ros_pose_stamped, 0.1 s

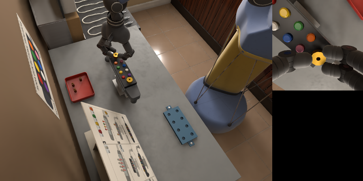R 511 -755 159, -1 -4 -100, -5 -100 4, 14, tips 0 -20 160, 15 17 161, -15 17 160. Base. Camera 992 -527 769, -49 -12 -86, -34 94 6
pose: {position: {x: 0.5107, y: -0.7552, z: 0.1586}, orientation: {x: 1.000, y: -0.023, z: -0.003, w: 0.018}}
gripper: {position: 0.0142}
thumb: {thumb_x: 0.0000, thumb_y: -0.0196, thumb_z: 0.1595}
index: {index_x: 0.0152, index_y: 0.0166, index_z: 0.1606}
middle: {middle_x: -0.0152, middle_y: 0.0174, middle_z: 0.1603}
base: {forward: 0.0000, left: 0.0000, turn_left: 0.000}

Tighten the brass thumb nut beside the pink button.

pose: {position: {x: 0.5102, y: -0.7570, z: 0.1588}, orientation: {x: 0.998, y: -0.056, z: 0.000, w: 0.019}}
gripper: {position: 0.0115}
thumb: {thumb_x: 0.0000, thumb_y: -0.0219, thumb_z: 0.1590}
index: {index_x: 0.0152, index_y: 0.0106, index_z: 0.1601}
middle: {middle_x: -0.0152, middle_y: 0.0125, middle_z: 0.1599}
